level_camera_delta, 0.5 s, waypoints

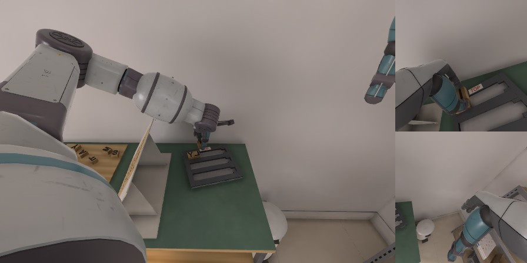R 324 119 302, 0 100 0, 75 0 66, 119, tips 21 -14 152, 30 130 154, 6 130 155. L 16 572 668, -3 100 2, 29 3 -96, 20, tips 22 -29 153, 23 -84 155, 9 -56 79. Base. Camera 1492, 0 60 80, 100 0 0

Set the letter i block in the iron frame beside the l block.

R498498499500500500500t500500500 L512548502501506499485t501486497i502514496m500500500 B500500500
